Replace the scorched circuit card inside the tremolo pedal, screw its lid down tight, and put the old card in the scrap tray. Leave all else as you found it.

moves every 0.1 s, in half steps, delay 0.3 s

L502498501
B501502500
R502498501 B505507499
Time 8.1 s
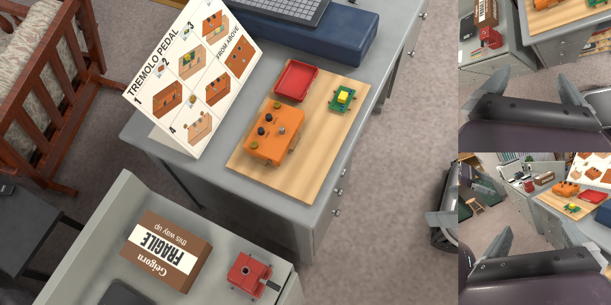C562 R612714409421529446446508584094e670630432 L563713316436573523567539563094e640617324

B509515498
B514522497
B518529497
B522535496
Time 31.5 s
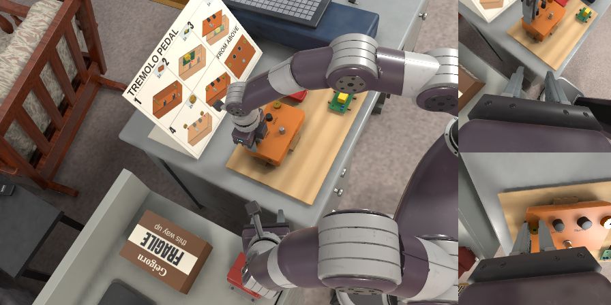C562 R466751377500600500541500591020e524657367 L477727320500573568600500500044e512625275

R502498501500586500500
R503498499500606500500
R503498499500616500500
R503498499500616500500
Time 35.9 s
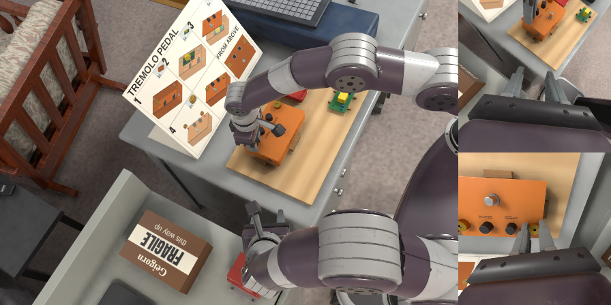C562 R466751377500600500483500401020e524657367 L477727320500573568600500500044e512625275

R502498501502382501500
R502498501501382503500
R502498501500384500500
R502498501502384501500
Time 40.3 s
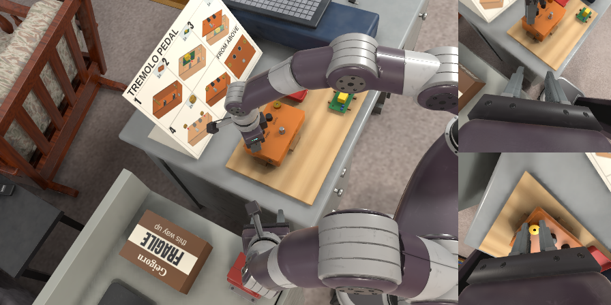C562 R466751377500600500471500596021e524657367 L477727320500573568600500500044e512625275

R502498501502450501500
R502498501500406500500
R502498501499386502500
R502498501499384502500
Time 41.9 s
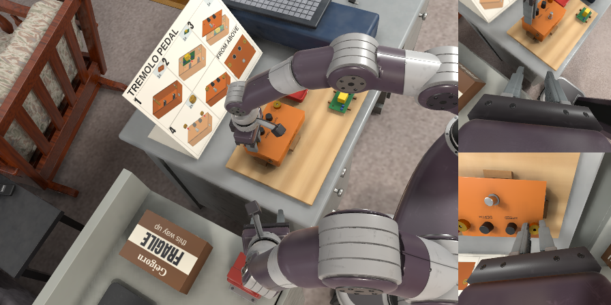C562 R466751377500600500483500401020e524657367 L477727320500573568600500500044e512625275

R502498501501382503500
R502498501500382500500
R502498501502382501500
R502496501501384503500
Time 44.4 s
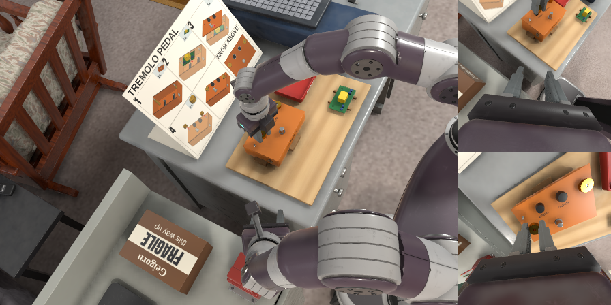C562 R475742381500600500580500560020e531648368 L476727320500573568600500500044e512625275

R600500536499612497500
R600506536499612497500
R594518534499610497500
R566550524501592498500
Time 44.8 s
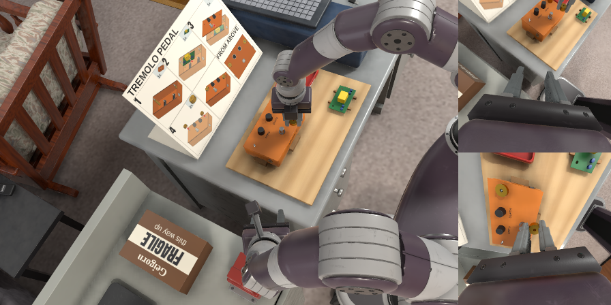C562 R497742389499600500598501479020e543637371 L477727320500573568600500500044e512625275

R534580512501572498500
R513580505501540498500
R504562501
R503538499
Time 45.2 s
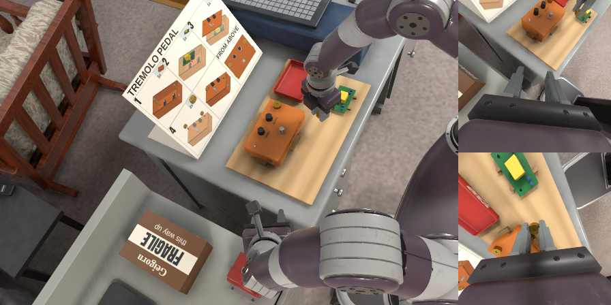C562 R514750395500600500557500418020e550635376 L477727320500573568600500500044e512625275

R503518499
R503506499
hold
hold
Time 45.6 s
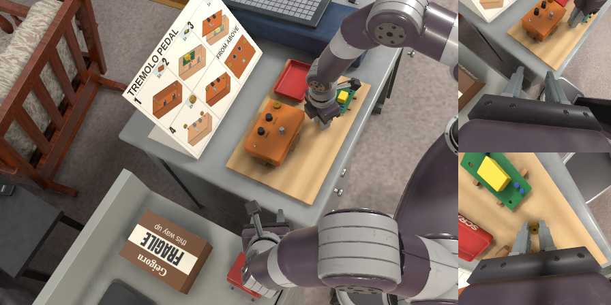C562 R514762395501600500547500412020e544643379 L477727320500573568600500500044e512625275

hold
R502498501500500500514
hold
hold
hold
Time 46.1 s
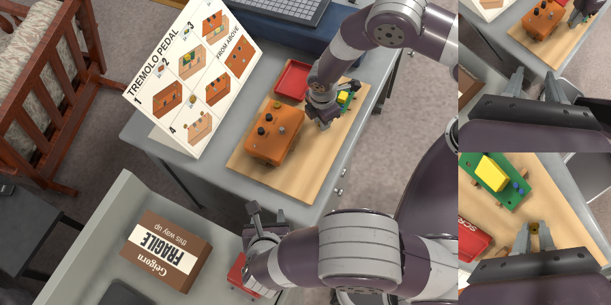C562 R514763395500600500548500412020e544644380 L477727320500573568600500500044e512625275

R501490498
R501476498
R503456499500516500500
R502438501500542500500
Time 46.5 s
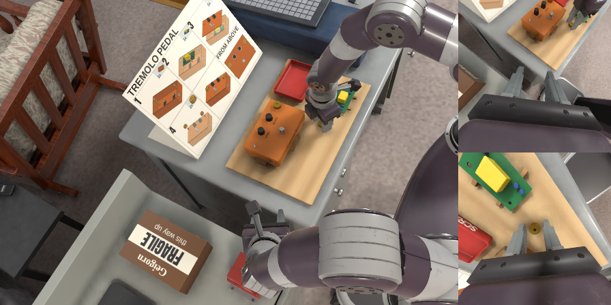C562 R514763395500600500548500412034e544644380 L477727320500573568600500500044e512625275

R492430504500570500500
R475432510498594499500
R455448520498608499500
R437474526498612499500
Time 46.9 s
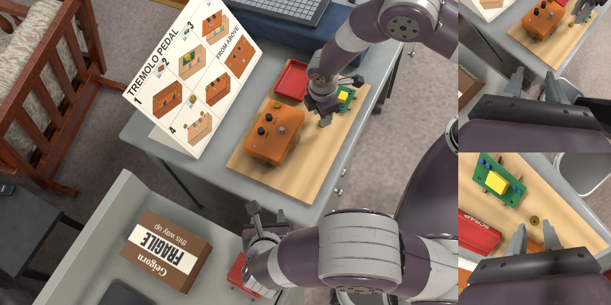C562 R514752395500600500528500404034e548638377 L477727320500573568600500500044e512625275

R427494531500610500500
R426502533499610502500
R429502532499610502500
R432500529499612502500
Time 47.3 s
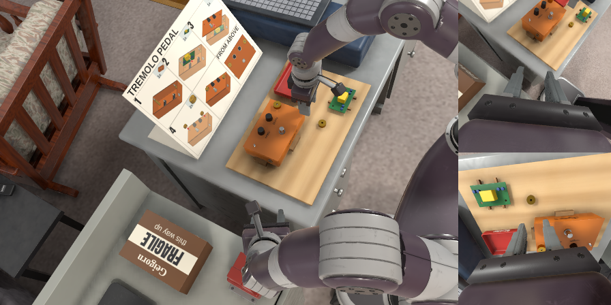C562 R503743400501600500450500414034e548636377 L477727320500573568600500500044e512625275

R447506523501600503500
R467512514501582503500
R485512505501554503500
R495506502502524501500
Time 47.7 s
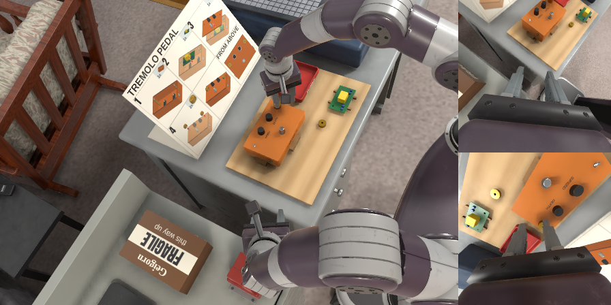C562 R487744406501600499402500479034e538645381 L477727320500573568600500500044e512625275

hold
R502498501499500502500
hold
hold
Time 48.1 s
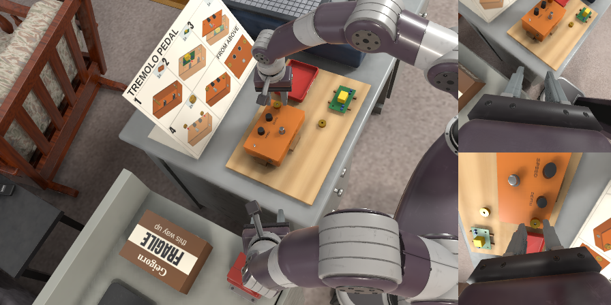C562 R484746408501600500401501513034e535649382 L477727320500573568600500500044e512625275

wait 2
R501510498500500500497
R499520496500500500496
R501524498
R503520499
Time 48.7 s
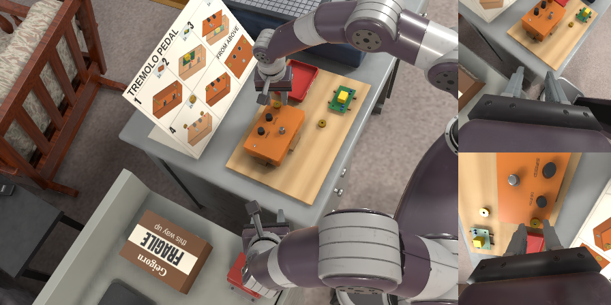C562 R484746408500600500401500513034e535649383 L477727320500573568600500500044e512625275

R503510499
R503504499
hold
R502498501500500500470
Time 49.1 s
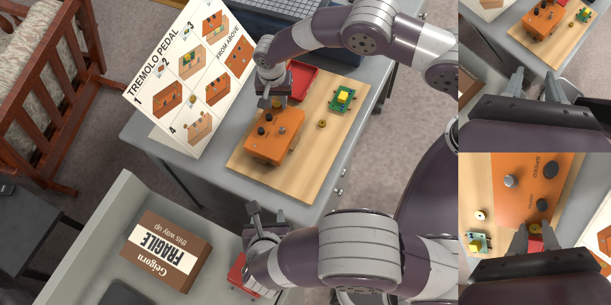C562 R484751408500600500401500513030e534652383 L477727320500573568600500500044e512625275

hold
hold
hold
hold
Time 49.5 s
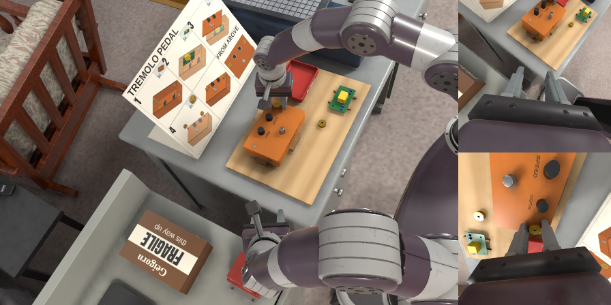C562 R484752408500600500401500513020e534652383 L477727320500573568600500500044e512625275

hold
R503498499500450500500
R501498498502400501500
R501498498502384501500
R503498499500384500500
R503498499500384500500
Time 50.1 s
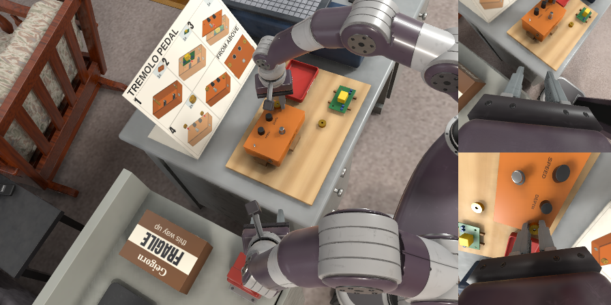C562 R484752408500600500401500486019e534652383 L477727320500573568600500500044e512625275

R501498498502384501500
R501498498502384501500
R501498498502384501500
R501498498500382500500
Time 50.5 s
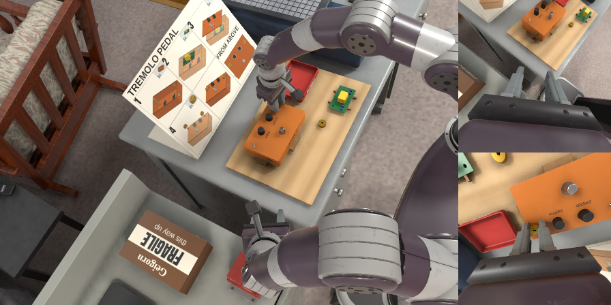C562 R484752408500600500448500414019e534652383 L477727320500573568600500500044e512625275

R501498498502382501500
R503498499502382501500
R503498499502384501500
R503498499502382501500
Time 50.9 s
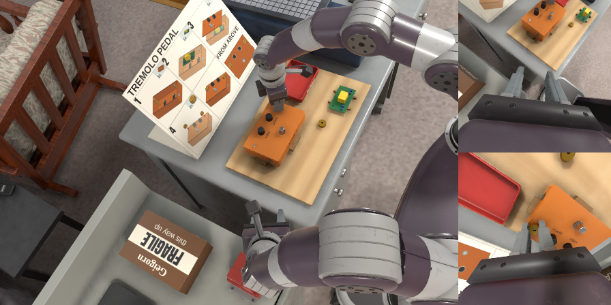C562 R484752408500600500534500406019e534652383 L477727320500573568600500500044e512625275

R501498498502382501500
R501498498502384501500
R501498498502382501500
R503498499502382501500
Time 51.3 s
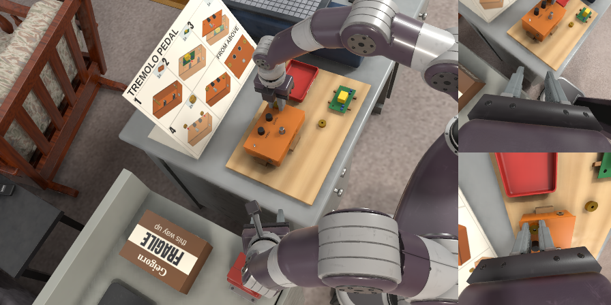C562 R484752408500600500595500468019e534652383 L477727320500573568600500500044e512625275

R503498499500390500500
R503498499500420500500
R503498499500454500500
R503498499500480500500
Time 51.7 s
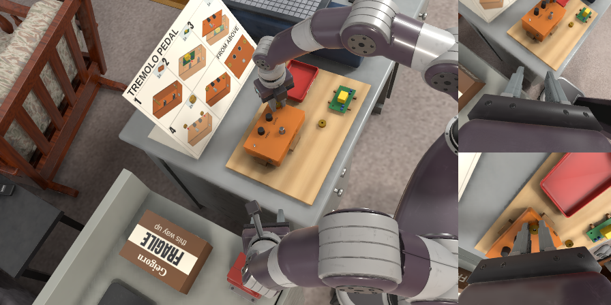C562 R484752408500600500585500553019e534652383 L477727320500573568600500500044e512625275

hold
hold
R503498499500528500511
R503498499500558500500
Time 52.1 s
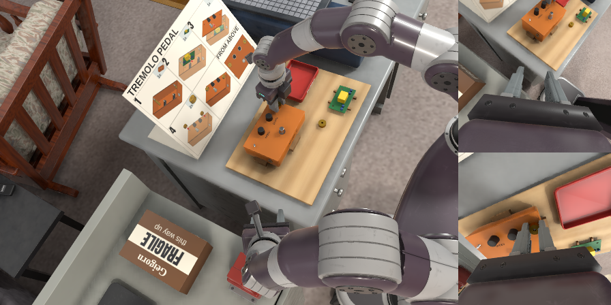C562 R484752408500600500564500577019e534652383 L477727320500573568600500500044e512625275

R501498498500586500500
R500498500499606502500
R502498501499614502500
R502498501500618500500
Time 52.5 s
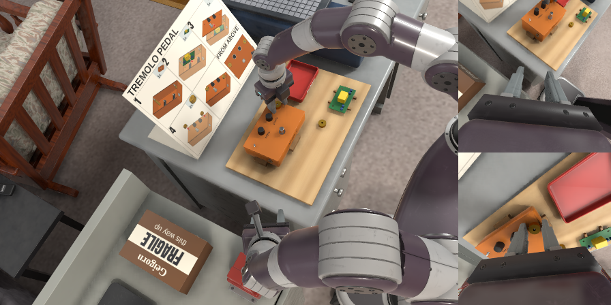C562 R484752407500600500584500554030e534652383 L477727320500573568600500500044e512625275

R502498501500618500500
R501498498498616499500
R503498499498616499500
R502498501500616500500
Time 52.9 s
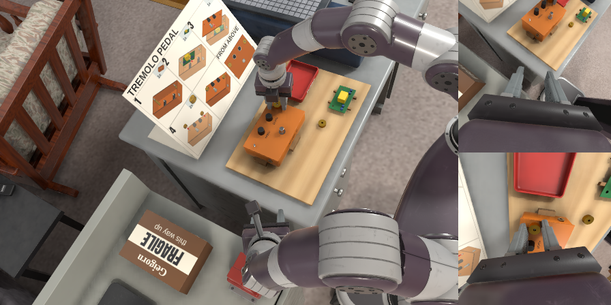C562 R484752408500600500596500471030e534652383 L477727320500573568600500500044e512625275

R502498501500618500500
R503498499498616499500
R503498499498616499500
R500498500500618500500
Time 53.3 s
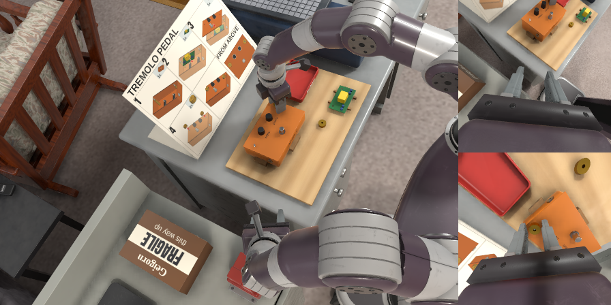C562 R484752408500600500537500407030e534652383 L477727320500573568600500500044e512625275

R500498500500616500500
R503498499499618502500
R503498499499618502500
R502498501500616500500
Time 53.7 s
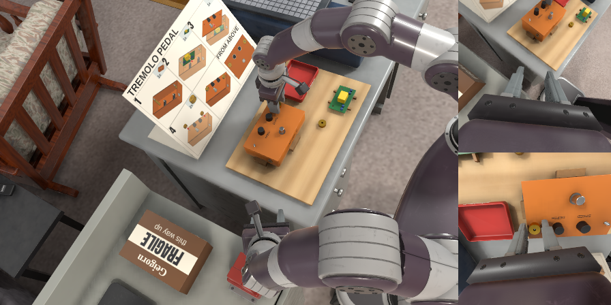C562 R484751408500600500451500413030e534652383 L477727320500573568600500500044e512625275

R502498501500616500500
R501498498500618500500
R501498498497618501500
R502498501499616502500
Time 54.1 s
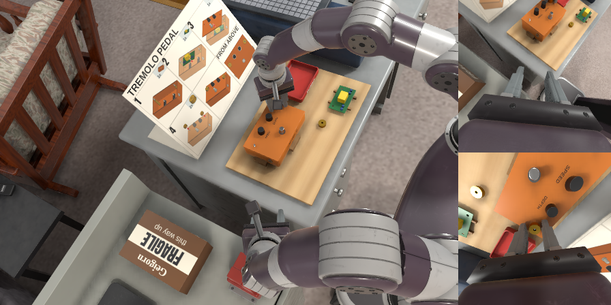C562 R484751408500600500401500483030e534652383 L477727320500573568600500500044e512625275

R502498501500616500500
R503498499500616500500
R503498499500618500500
R503498499500610500470
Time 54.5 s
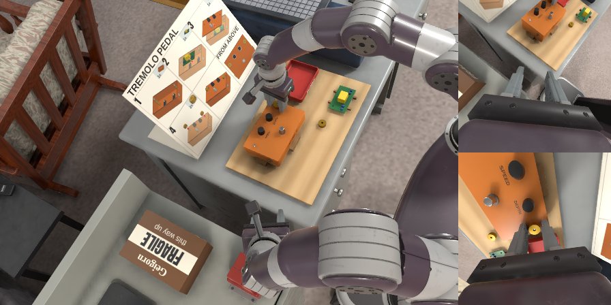C562 R484751408500600500425500566030e534652383 L477727320500573568600500500044e512625275

R500498500500568500500
hold
hold
R503498499499492502500
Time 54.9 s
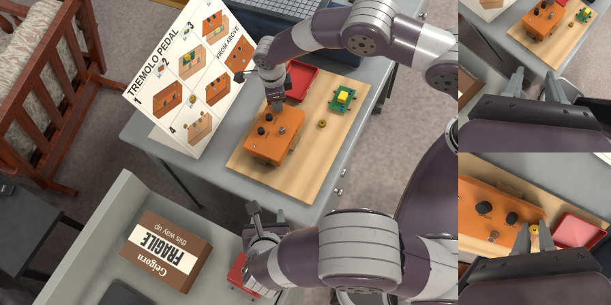C562 R484751408500600500498500600020e534652383 L477727320500573568600500500044e512625275

R503498499499450502500
R503498499500406500500
R503498499502388501500
R503498499502384501500
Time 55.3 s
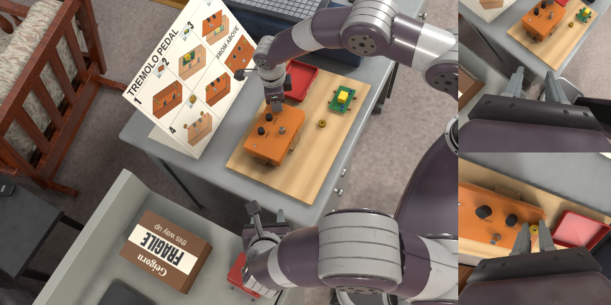C562 R484751408500600500494500600020e534652383 L477727320500573568600500500044e512625275

R503498499500382500500
R502498501500384500500
R502498501500384500500
R502498501502384501500
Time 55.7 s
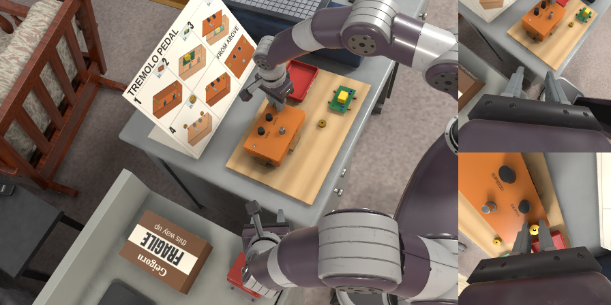C562 R484751407500600500421500561020e534652383 L477727320500573568600500500044e512625275

R502498501502382501500
R502498501500382500500
R500498500500384500500
R500498500502384501500
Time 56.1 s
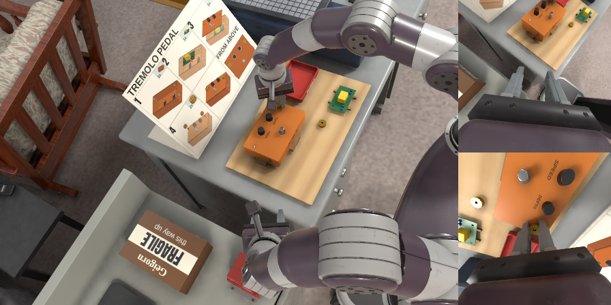C562 R484751407500600500403500477020e534652383 L477727320500573568600500500044e512625275

R500498500502384501500
R500498500502382501500
R500498500502382501500
R500498500502382501500
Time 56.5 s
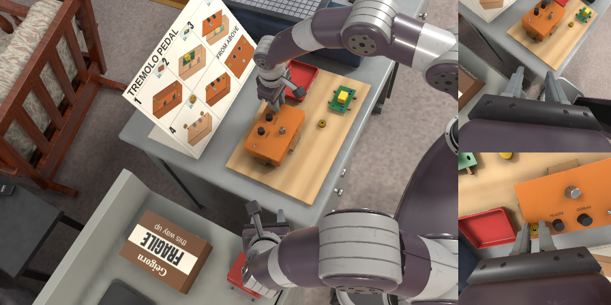C562 R484751408500600500457500410020e534652383 L477727320500573568600500500044e512625275

R501498498502384501500
R501498498502384501500
R501498498501384503500
R501498498501382503500
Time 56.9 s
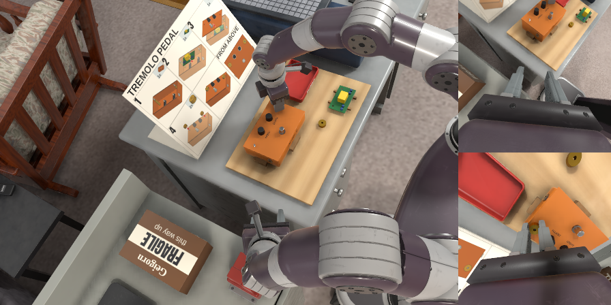C562 R484751408501600499544499410020e534653383 L477727320500573568600500500044e512625275

R501498498502384501500
R501498498502382501500
R501498498500382500500
R503498499500386500500
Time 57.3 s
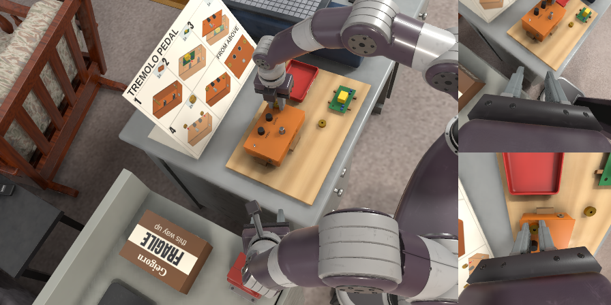C562 R484751408500600500597500477020e534652383 L477727320500573568600500500044e512625275

R503498499500408500500
R503498499500432500500
R503498499500462500500
hold
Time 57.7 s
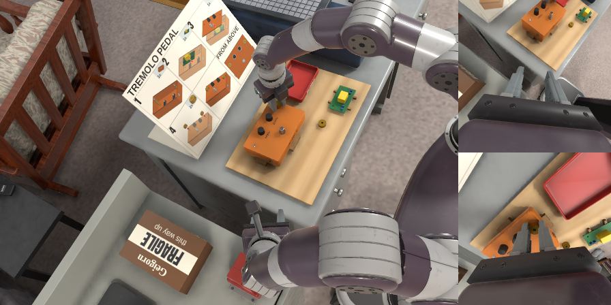C562 R484751408500600500581500559019e534652383 L477727320500573568600500500044e512625275

R503498499500498500500
hold
hold
R503498499500526500510
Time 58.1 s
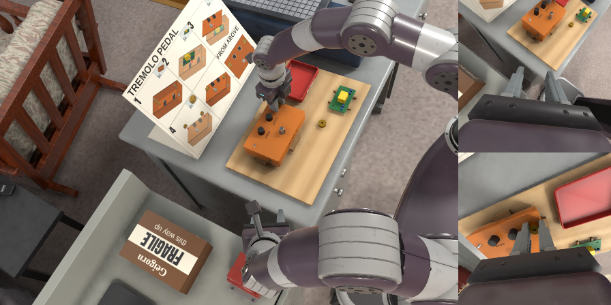C562 R484751408500600500564500577019e534652383 L477727320500573568600500500044e512625275

R503498499500558500500
R501498498500586500500
R500498500500606500500
R502498501500614500500
R502498501500618500500
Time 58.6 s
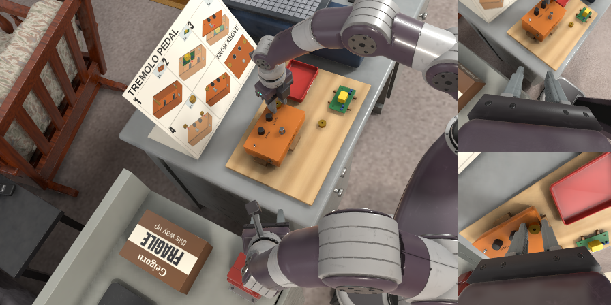C562 R484751407500600500579500562029e534652383 L477727320500573568600500500044e512625275

R503498499500616500500
R503500499500616500500
R502500501500618500500
R502498501500618500500
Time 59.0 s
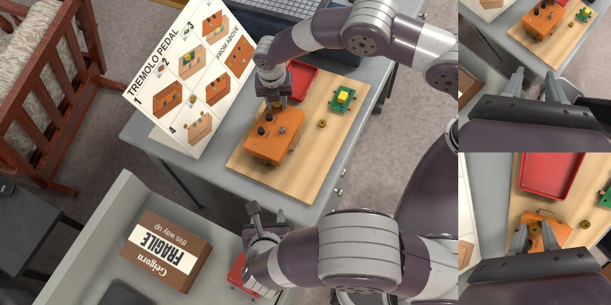C562 R484751408500600500598500481029e534652383 L477727320500573568600500500044e512625275

R503498499499616502500
R501498498499616502500
R503498499498616499500
R503498499498618499500
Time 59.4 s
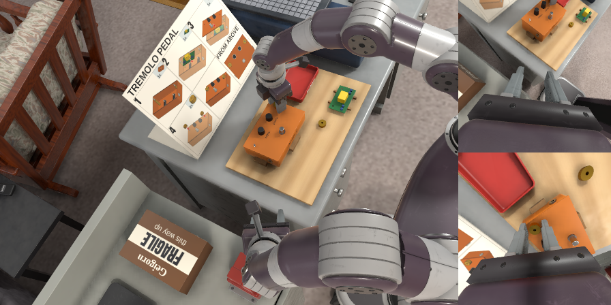C562 R484751408500600500547500412029e534652383 L477727320500573568600500500044e512625275

R502498501500616500500
R500498500500616500500
R500498500499618502500
R503498499499618502500
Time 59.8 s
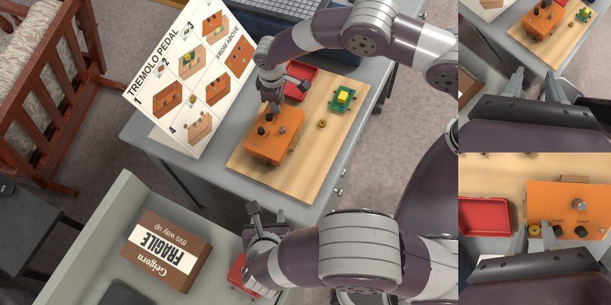C562 R484751407500600500461500408029e534652383 L477727320500573568600500500044e512625275

R503498499498616499500
R502498501498616499500
R502498501500616500500
R503498499500616500500
